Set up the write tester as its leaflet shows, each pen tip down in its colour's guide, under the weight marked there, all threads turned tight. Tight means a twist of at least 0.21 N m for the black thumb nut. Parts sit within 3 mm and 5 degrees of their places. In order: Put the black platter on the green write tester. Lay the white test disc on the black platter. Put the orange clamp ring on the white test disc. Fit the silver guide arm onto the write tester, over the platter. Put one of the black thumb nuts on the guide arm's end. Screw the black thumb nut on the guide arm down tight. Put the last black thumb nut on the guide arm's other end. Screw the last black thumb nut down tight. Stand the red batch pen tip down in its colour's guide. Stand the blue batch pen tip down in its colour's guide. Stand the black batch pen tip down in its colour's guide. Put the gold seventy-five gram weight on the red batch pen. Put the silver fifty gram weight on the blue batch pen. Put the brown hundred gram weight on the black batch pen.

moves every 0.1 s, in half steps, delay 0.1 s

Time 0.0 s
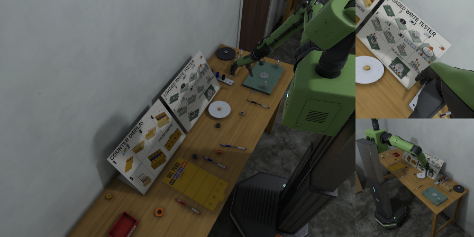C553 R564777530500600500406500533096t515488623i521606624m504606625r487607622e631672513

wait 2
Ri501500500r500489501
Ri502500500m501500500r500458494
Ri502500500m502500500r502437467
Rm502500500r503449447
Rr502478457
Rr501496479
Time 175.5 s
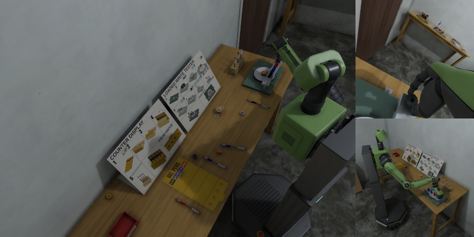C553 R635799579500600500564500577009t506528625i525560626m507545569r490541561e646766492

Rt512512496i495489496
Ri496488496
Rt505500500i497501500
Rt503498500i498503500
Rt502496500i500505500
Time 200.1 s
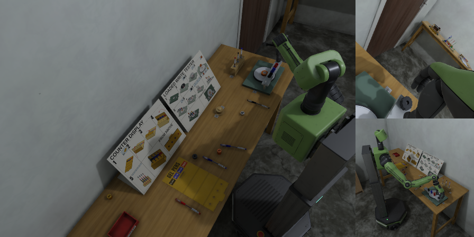C553 R634793579512599494545500589047t515515624i523577625m506577625r490540566e645764493

R498500500497482491500t500502500i500496500m500496500
R498500500497484491500t500503500
R498500502497486493500
R498504500499490496500t501512498i500494499m500494499r500500498
R498508500498494498500t500503500i500498500m500498500r500500499
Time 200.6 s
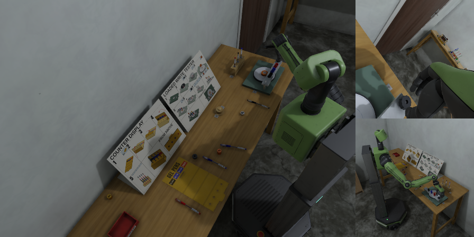C553 R634793579521598493530500595032t515523624i523569626m506570625r490540566e645765493

R498514500500496498500t500499500i500501500m500501500
R500520500500498500500r500500501
R500526500
R500528500
R500520500
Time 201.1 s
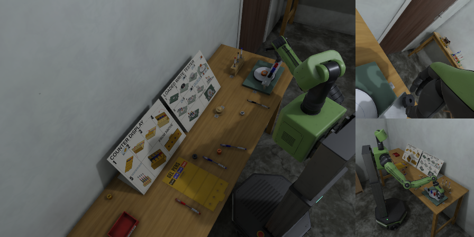C553 R634797579523597494527500596029t515524624i524569625m506569625r490540566e645766492

R500510498
hold
hold
Rt500504500i500496500m500496500
Ri500495500m500495500
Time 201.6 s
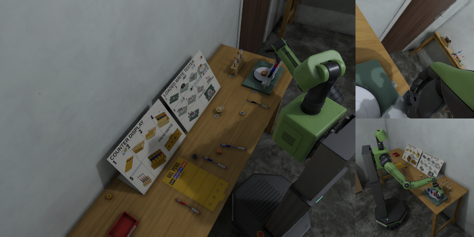C553 R634800579522597494527500596030t515524624i524569625m506569625r490540566e645767491

Rt500504500i500495500m500495500
Rt500499500m500495500
Ri500500499m500495500
Rt501507499i500496499m500498499
R498500500500500500500t502521494i499490497m499493496r500500497
Rt503532488i498484495m499488493
Rt504533487i497482494m499486494r500500497
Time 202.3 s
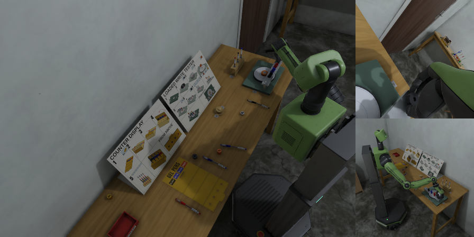C553 R634800579522597494527500596022t515527624i524565625m506563625r490540565e645767491

R498500500502506502500i497481494m500486494r500500497
R500498502501510506500
R500498502503514509500i498481493r500500497
R500498502503514509500r500501497
R500498500503516509500
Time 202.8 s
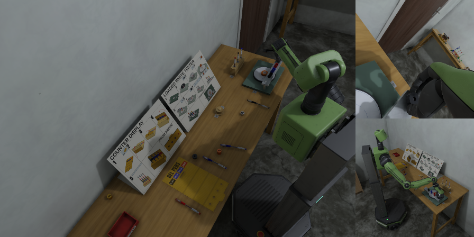C553 R634800579518598494533500594020t514528624i523564626m507562625r490540561e645767491

R500498500503516509500t506533487i498483494r500501497
R498498500503516509500
R498498500503514509500
R498498502505514509500r500501499
R500498502505516509500
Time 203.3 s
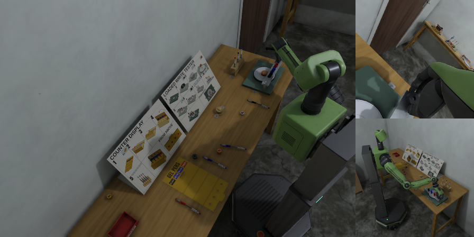C553 R634800579511599494546500589019t512529624i524563626m507562625r490542557e645767492

R500498502505516509500t509532487r500501499
R500498500505514507500
R500498500505514507500t512532486
R500498500505516509500
R500498500505516509500
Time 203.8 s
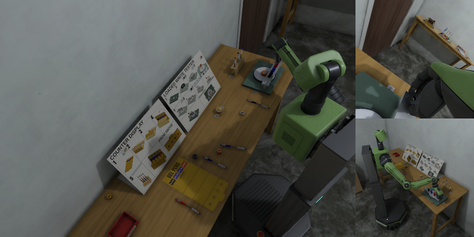C553 R634800579504600498557500582018t510529624i525562625m507562625r490543556e645767491

R500498500505516507500
R500498500507516507500t512532487m498484493
R502498500507516507500
R502498500507516507500
R502498500507516507500
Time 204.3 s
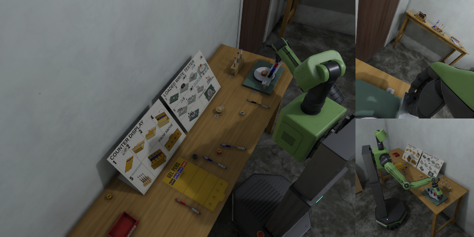C553 R634800579497600503567500574018t512529624i525562625m506563625r490543556e646767491

R502498498507516507500
R502498498509516508500
R502498498509516508500t513532486
R502498498509514508500
R502500498507512507500
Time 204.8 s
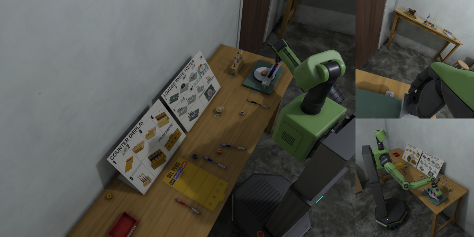C553 R634800579491599510576500565018t512529624i525561625m506563625r490543556e647768490

R502500498507510505500
hold
R500500500502504502500
hold
Rt514532486i496485494
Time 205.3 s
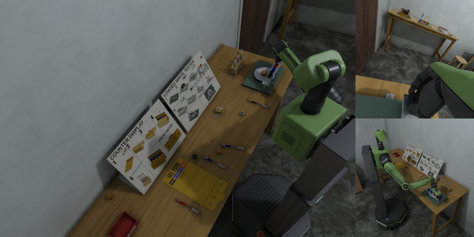C553 R634800579489598516580500560018t512529624i525561625m506563625r490543556e648769489

Rt511525492i497488496m499488495
Rt504509498i499496499m500496499
Rt500499500i501501500m500501500
Rt500498500i500502500m500502500
Rt501497500i500503500m500503500
Rt501497500i500504500m500504500
hold
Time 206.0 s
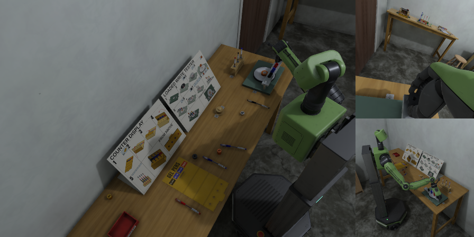C553 R634800579489598516580500559024t512526624i525564625m506566625r490543556e648769489

Rm500503501
hold
R500500500496494497500m500502501
R500500502491488492500
R499500504487482490500m500502500
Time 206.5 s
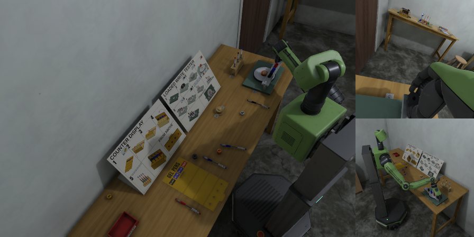C553 R634800579490599514579500561029t513524624i525567626m506569625r490543556e648769489

R497500504488478488500i500501500m500501500r500499502
R498498502488476488500t501500500i499501500m500499500r500499505
R498498502488474488500t502501500i499501500r500499505
R498500502488474488500i499501500r500499506
R496500501490474486500r500499505
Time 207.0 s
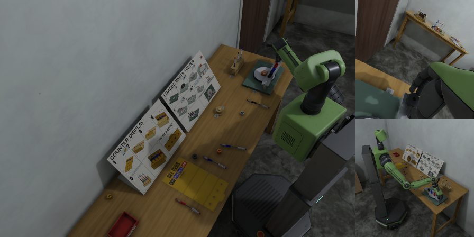C553 R634800579499600501565500576029t514524624i524568626m506569625r490541560e646767491

R496498501492474487500r500499504
R496500501492472487500r500499503
R496500501492472487500
R496500501494472487500r500500501
R498500500494474487500
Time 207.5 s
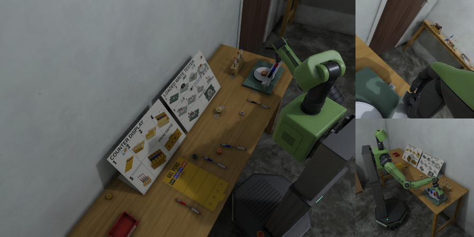C553 R634800579512599494544500590029t514525624i524569626m506569625r490540566e645766492

R498502500496476487500
R496500499498480489500
R496500499497486493500
hold
hold
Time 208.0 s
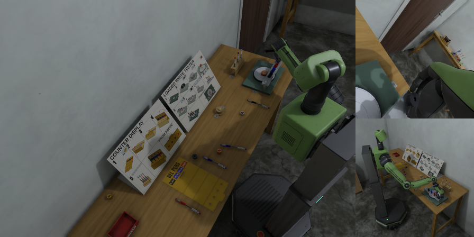C553 R633800579522597494528500596029t514525624i524569626m506569625r490540566e645767491

R500500500500500500500
Rt501504501i500494500m501495500
hold
Rt500504500i500494500m500495500
Rt500499500i500499500m500494500
R500500500t500503499i499497499m500499499
Rt501516496i499491497m500494497r500500498
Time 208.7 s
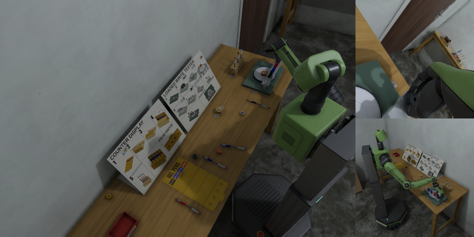C553 R633800579522597494528500596024t515525625i524565626m507563626r490540566e645767491

Rt503528490i498485495m499489494r500500497
Rt504536485i497481493m499485493r500500497
R498500500500502502500t504535486i497480493r500500497
R500498500501506504500r500500497
R500498500503512507500r500500497
R500498500503514509500t504533486r500500497
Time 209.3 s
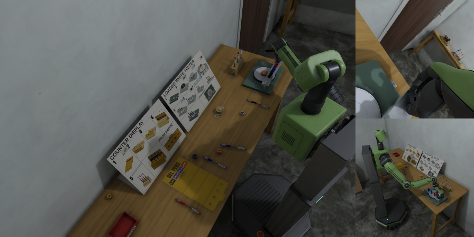C553 R634800579520598494530500595020t515528624i524565626m507562625r490540562e645767491

R500498502503514509500
R500498500503514509500r500501497
R500498500503516509500
R500498500503516509500
R500498500503514509500t508533486r500501499
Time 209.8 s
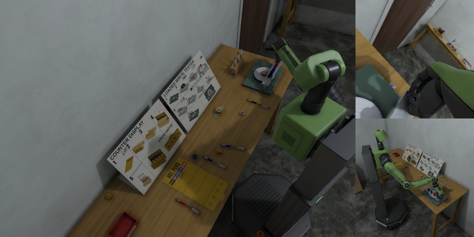C553 R634800579513599494542500591020t512529624i525564626m507563625r490541557e645767492

R502498500503514507500
R502498500503516507500
R500498500505516509500t510534486i497484494r500501499
R500498500505516509500
R500498500505516507500
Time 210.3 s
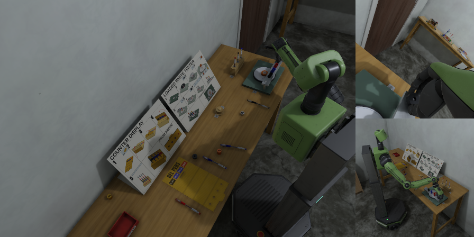C553 R634800579506600496554500584019t511529624i525562625m507563625r490542556e645767492

R500498500505514507500
R500498500507514507500t512534486
R500498500507516507500
R502498500507516507500t514534486
R500498500507516507500
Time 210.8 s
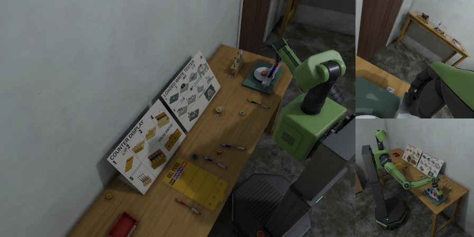C553 R634800579499600501565500576018t509529624i525562625m507563625r490543556e646767491

R500498500507516507500t516534485i496484493m499485493
R502498500507516507500
R502498500507514507500
R502498498509514508500
R502498498509514508500
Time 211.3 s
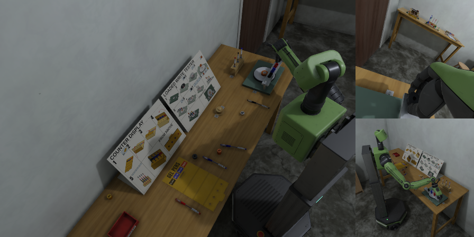C553 R634800579493599507574500567018t513529624i525561625m507563625r490543556e647768491

R502498498509514508500
R502498498507512507500t514534485
R502500498505508505500
hold
hold
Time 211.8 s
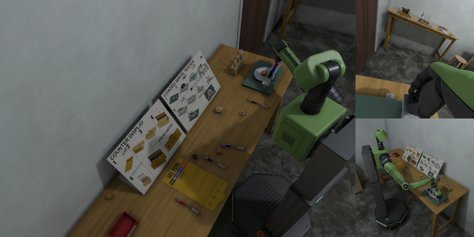C553 R634800579489598515580500560018t513529624i525561625m507564625r490543556e648769489

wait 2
Rt508518495i497492497m499491497
Rt499500500i500499500m500499500
Rt500499500i500501500m500501500
Rt501498500i500503500m500503500
Rt501497500i500504500m500504500
R500500500t502496500i500506500m500505500r500499503
Rt502498500i499504500m500505501r500499505
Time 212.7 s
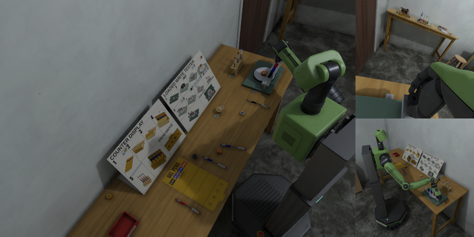C553 R634800579489598515581500559025t513526624i525564625m507567625r490543556e648769489

Rt502500500m499505501r500499505
Rm499500500r500499506
Rm500498500r500499505
Rm500497500r500499504
hold
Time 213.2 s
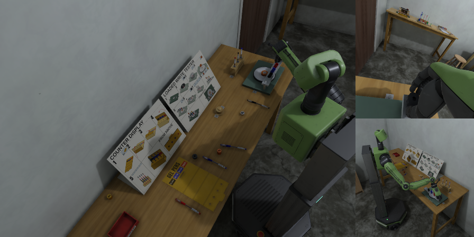C553 R634800579489598515581500559030t515524624i524568625m506571625r490541564e648769489

Rr500500501
Rr500500501
hold
R498498500
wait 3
Rt500494500i499507500m500506500
hold
hold
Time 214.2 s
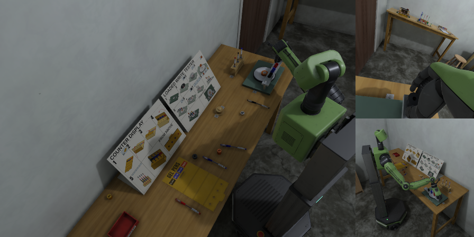C553 R634800579489598515581500559035t515522624i524572625m506572626r490540566e648769489

Ri500502500
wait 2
R500494500498498498500
R500482500497494495500
R500472502493488493500
R500466502491484490500
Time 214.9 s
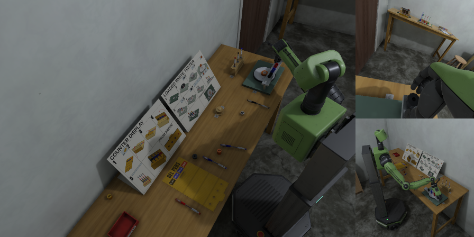C553 R634798579490598514579500561042t515518624i524575625m506575626r490540566e648768490

R498464502489484490500
R498464500489484490500
R494464497489482490500
R487466490489482490500
R470472471491482492500
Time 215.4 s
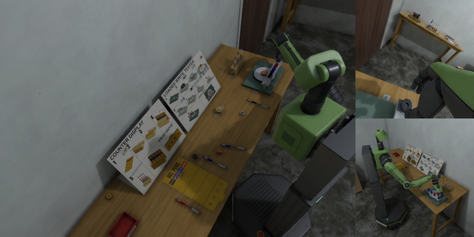C553 R634789579497600504570499572042t515518624i524575625m506575626r490540566e646764493

R450486445496484497500
R435498429498482500500
R430500422500478500500
R428500419500474500500
R428500421500470500500
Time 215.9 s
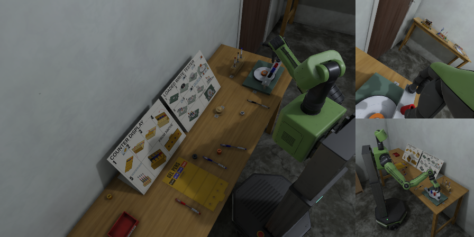C553 R621786565500600500556500583042t515518624i524575625m506575626r490540566e645770489

R429502424498466500500
R431502428498464500500
R434500433498464500500
R439500437500464500500
R441500438500464500500
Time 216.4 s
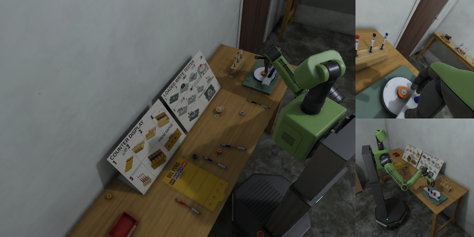C553 R604786546500600500529500596042t515518624i524575625m506575626r490540566e641780480

R443502440498464500500
R445500442498464500500
R447500443500464500500
R447500443500464502500
R448500443500464502500
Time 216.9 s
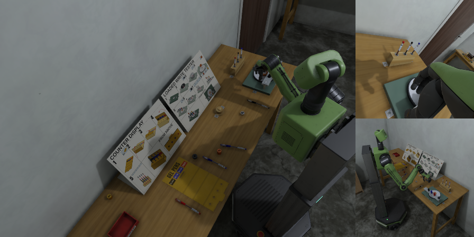C553 R589786530500600500496500600042t515518624i524575625m506575626r490540566e633787471

R448504445500464500500
R448506445500464500500
R450514445498464500500
R450522445498464500500
R453530450500466500500
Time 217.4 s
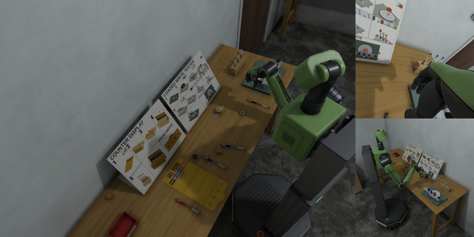C553 R576787516500600500464500593042t515518624i524575625m506575626r490540566e622792460

R457538454500470502500
R466540462500476500500
R474534471500482500500
R484522483500490500500
R493510493500496500500
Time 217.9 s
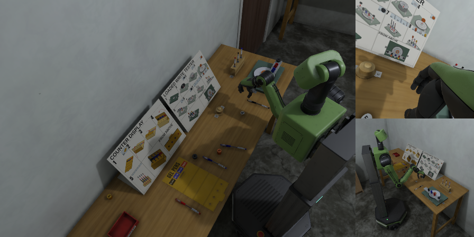C553 R567795506500600500443500582042t515518624i524575625m506575626r490540566e616797446

hold
hold
R498500500
Rt500497501i499504501m500496498
Rt500487502i497514502m499482487
R500500500500500500500t500477501i495521501m499470468
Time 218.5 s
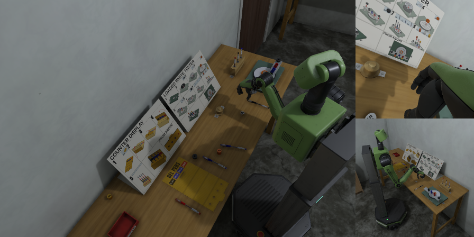C553 R566797505500600500440500580044t515516625i523578626m506572624r490540566e616797445

Rt501475498i495524498m500476458
Rt501482497i495516496m501488465
Ri496508497m501498485
Rm500499494
Rm500500497
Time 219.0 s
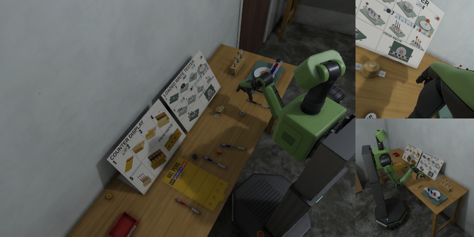C553 R566797505500600500440500580069t515489623i516602625m506544578r490540566e616797445

Ri500503499
Rm500500498 B500500505
B500500514
B500500525
R498500500 B500500536
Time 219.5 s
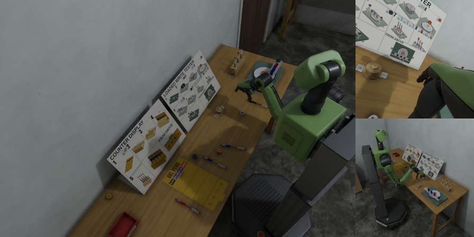C553 R563797504500600500439500579071t515488623i515605624m506543574r490540566e615797445

B500500545
B500500554
R498500498 B500500561
B500500568
B500500574
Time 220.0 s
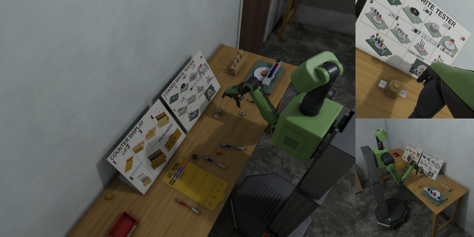C553 R542798494500600500425500566071t515488623i515605624m506543574r490540566e605797445

B500500579
B500500581
B500500584
B500500584
B500500584
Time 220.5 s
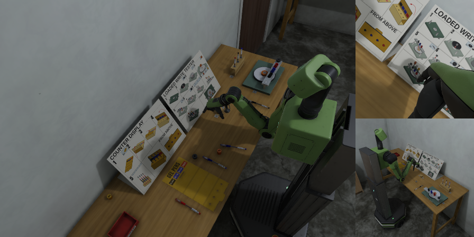C553 R514798470500600499409500542071t515488623i515605624m506543574r490540566e588797442

B500500581
B500500578
B501500573
B501500568
B500500560
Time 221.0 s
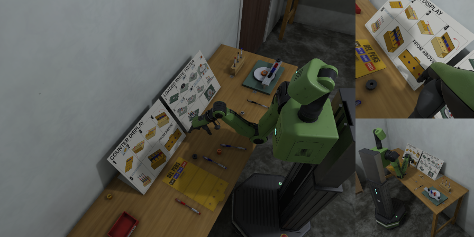C553 R494798441500600500401500515071t515488623i515605624m506543574r490540566e573797435

B500500553
B500500543
B500500534
R500500500 B500500523
B500500513
